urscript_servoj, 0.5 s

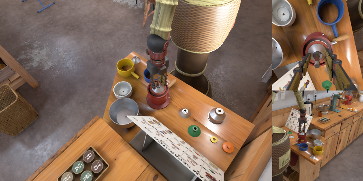R joints 96 34 33 87 0 25 -66, -29 -565 159, 0 0 -100, 51 86 0, 42. Torso joints 410. Base. Camera 209 -1047 921, -35 43 -83, 87 49 -11
servoj([1.6765, 0.5944, 0.5802, 1.5229, 0.0079, 0.4377, -1.1443])
rq_move(174)
set_torso([0.410])
set_base([0.000, 0.000, 0.0000])

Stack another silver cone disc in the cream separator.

servoj([1.6517, 0.4795, 0.5455, 1.5790, 0.0063, 0.5300, -1.1177])
set_base([0.000, 0.000, 0.0004])
